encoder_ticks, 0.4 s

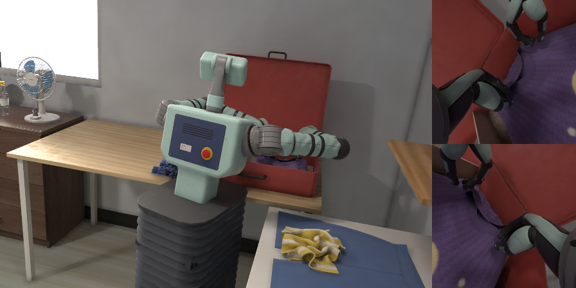R joints 74 63 -65 95 77 -50 38, 630 -184 90, 13 4 -99, 85 51 13, 6, tips 13 30 104, 17 50 105, 3 49 105. L joints 97 27 -85 88 68 -87 110, 588 -46 90, 14 4 -99, -98 13 -13, 5, tips 13 -31 104, 18 -48 105, 3 -49 105. Torso joints 184. Base. Camera -1227 -769 748, 82 47 -31, 52 -85 8
2893,2765,1313,3127,2924,1483,2484,6,13,30,104,17,50,105,3,49,105,3157,2358,1085,3055,2821,1064,3300,5,13,-31,104,18,-48,105,3,-49,105,184,0,0,2048

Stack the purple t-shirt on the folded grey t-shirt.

2848,2750,1309,3122,2865,1520,2489,0,14,38,101,17,44,103,3,46,104,3124,2339,1059,3045,2771,1090,3316,6,13,-30,105,18,-49,105,4,-49,106,184,0,0,2048
